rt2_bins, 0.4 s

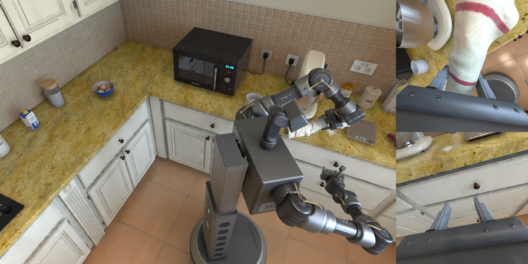R 564 56 177, 52 72 -46, 81 -58 0, 55. L 546 251 382, -5 54 -84, 7 -84 -54, 58. Base. Camera -398 -636 1398, 16 68 -72, 98 -20 2

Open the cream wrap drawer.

0 128 128 128 128 128 128 128 128 128 128 128 128 128 144 179 128 130
